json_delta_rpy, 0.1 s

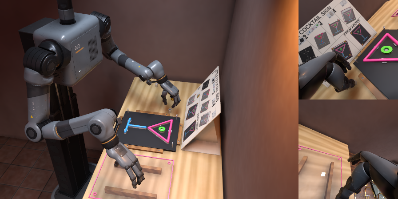R 481 -335 170, 0 1 -100, 97 -26 0, 96, tips 17 -13 122, 29 106 123, 6 107 125, -18 107 121. L 457 255 75, -1 -1 -100, -100 6 1, 30, tips 17 -24 123, 26 -70 124, 6 -70 125, -13 -41 67. Base. Camera 798 -937 1006, -29 75 -59, 93 37 1

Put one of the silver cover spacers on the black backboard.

{"left": {"position": {"x": 0.2, "y": 3.1, "z": 0.0}}}
